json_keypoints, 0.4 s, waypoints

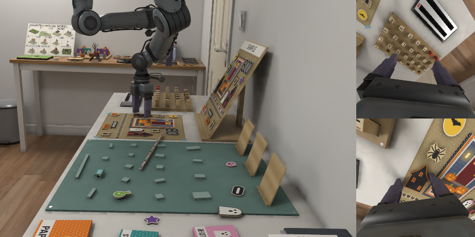R 238 87 817, 0 0 -100, 15 -99 0, 72. L 430 259 993, 0 0 -100, 0 100 0, 94. Base. Camera -387 -1173 1214, 52 81 -29, 85 -53 4
{"right": {"points": [237.7, 87.1, 937.4, 231.2, 132.9, 817.5, 244.8, 42.0, 817.3]}, "left": {"points": [430.3, 259.2, 1112.7, 430.3, 316.2, 992.7, 430.3, 202.2, 992.7]}, "base": [0.0, 0.0, 0.000]}

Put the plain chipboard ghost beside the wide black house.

{"right": {"points": [235.8, 80.4, 954.0, 231.4, 113.9, 834.1, 240.8, 47.6, 833.9]}, "left": {"points": [430.1, 259.4, 1112.6, 430.1, 316.4, 992.6, 430.1, 202.4, 992.6]}, "base": [0.0, -0.2, 0.000]}
